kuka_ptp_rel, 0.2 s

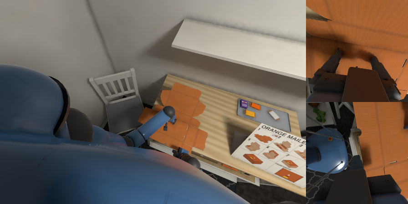R joints -30 -33 105 14 -48 -68, 250 -72 -1, 28 36 -89, 96 -4 28, 0. L joints -27 3 83 -4 -77 24, 446 49 17, 17 -1 -98, -5 -100 0, 93. Torso joints 788. Base. Camera 87 25 900, 46 18 -87, 37 -93 0

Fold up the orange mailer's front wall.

R: PTP_REL {A1 0.61, A2 0.32, A3 -0.19, A4 0.28, A5 -0.27, A6 -0.71}
R: GRIP(0.4)
L: GRIP(93.6)
